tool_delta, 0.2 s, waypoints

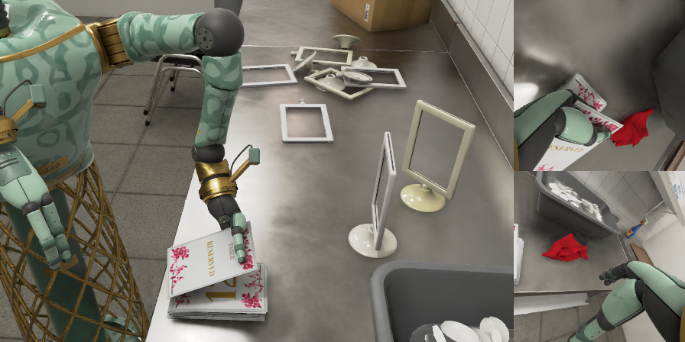R -253 424 430, 0 100 0, 65 0 -76, 81, tips 13 -10 103, 18 89 104, 3 90 105. L -21 580 533, 15 -6 -99, -25 -97 2, 0, tips 12 -35 104, 17 -43 106, 3 -46 105. Camera 663, 0 61 79, 100 0 0

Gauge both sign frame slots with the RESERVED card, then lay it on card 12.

R500500500 L503499500500500500501t501490497i500507497m500502499
